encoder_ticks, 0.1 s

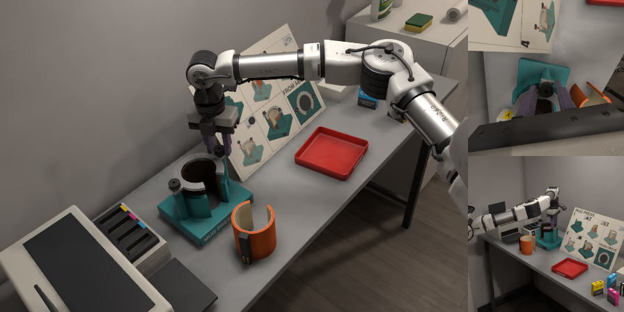R joints 10 102 -96 73 -77 88 102, 796 269 163, 0 -1 -100, -65 -76 0, 36. Torso joints 620. Base. Camera 43 439 816, 72 -20 -66, -36 -93 -12
2166,3210,954,2876,1175,3051,3206,36,620,0,0,2048

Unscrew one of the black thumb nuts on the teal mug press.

2162,3226,932,2873,1196,3038,3543,36,619,0,0,2048
